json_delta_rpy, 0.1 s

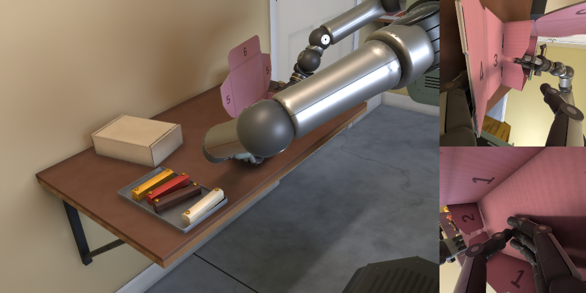R 557 -30 19, 17 62 -76, -16 -75 -64, 0, tips 0 -9 142, 23 0 145, 0 3 145, -23 0 145. L 514 157 65, 13 -93 -35, 5 -34 94, 99, tips 0 59 145, 23 -58 147, 0 -58 147, -23 -58 146. Base. Camera -146 1100 695, 57 -66 -49, -79 -61 -8

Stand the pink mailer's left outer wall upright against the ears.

{"right": {"grip": 0.04}, "left": {"position": {"x": -0.3, "y": -8.1, "z": 3.0}, "grip": 0.81}}
